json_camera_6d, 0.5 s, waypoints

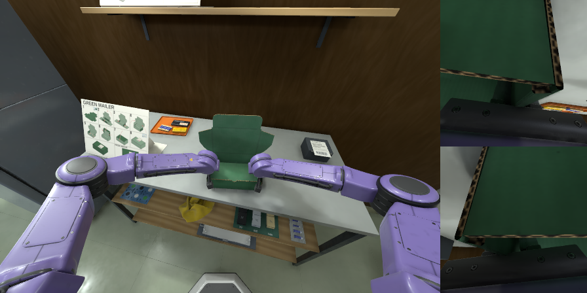R 189 116 739, 16 22 96, -99 5 15, 20. L -49 103 750, 2 21 98, -100 -6 3, 13. Base. Head 0 44. Camera 621, 0 -72 -69
{"right": {"position": [0.189, 0.116, 0.739], "rotation": [0.016, 0.974, -0.225, -0.987, 0.052, 0.155], "gripper": 0.020}, "left": {"position": [-0.049, 0.103, 0.750], "rotation": [-0.066, 0.975, -0.211, -0.998, -0.060, 0.033], "gripper": 0.013}, "base": [0.000, 0.000, 0.000], "head": [0.002, 0.767]}

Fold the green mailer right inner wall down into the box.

{"right": {"position": [0.190, 0.118, 0.744], "rotation": [-0.017, 0.980, -0.196, -0.993, 0.006, 0.117], "gripper": 0.035}, "left": {"position": [-0.049, 0.102, 0.753], "rotation": [-0.066, 0.979, -0.194, -0.998, -0.061, 0.032], "gripper": 0.028}, "base": [0.000, 0.000, 0.000], "head": [0.002, 0.767]}
